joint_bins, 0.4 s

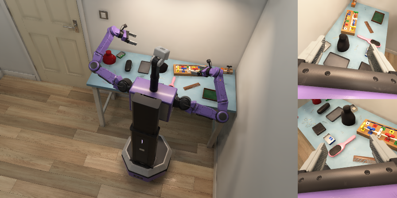R joints 142 100 71 126 109 78 -49, 412 -256 1106, 42 76 -50, 87 -49 -1, 94. L joints 150 81 59 93 122 88 -75, 492 329 1185, 40 -80 -45, -91 -41 -6, 94. Torso joints 644. Base. Camera -1075 -312 2455, 60 18 -78, 34 -94 4

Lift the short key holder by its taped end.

128 129 128 129 128 129 128 255 128 128 128 128 128 128 128 255 128 175 131 157
